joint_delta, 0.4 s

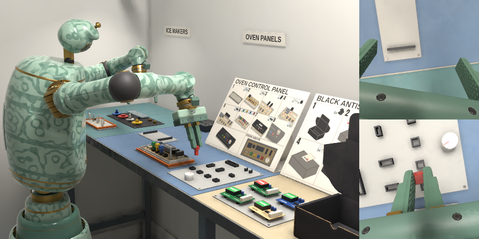R joints 128 52 -114 106 -135 114 81, 537 -348 102, 16 -37 -92, -92 -38 -1, 13. L joints 98 65 -64 128 -102 103 -52, 405 191 152, 3 -41 -91, -100 -7 0, 110. Torso joints 229. Base. Camera 228 -1875 556, 16 96 -23, 99 -16 0

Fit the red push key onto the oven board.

R518425529600536559631494 L502500501500501502500500 T499 B500500500
